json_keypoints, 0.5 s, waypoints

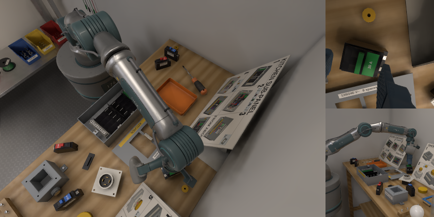R 735 -189 92, -5 -10 -99, -44 -89 11, 67. Base. Camera 781 -261 713, -30 34 -89, 76 65 -1
{"arm": {"points": [740.8, -177.0, 211.1, 753.9, -150.3, 87.0, 715.9, -227.8, 96.7]}, "base": [0.0, 0.0, 0.000]}

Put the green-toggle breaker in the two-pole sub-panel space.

{"arm": {"points": [739.8, -175.5, 180.9, 752.5, -148.6, 56.9, 715.2, -226.4, 66.5]}, "base": [0.1, -0.1, 0.000]}
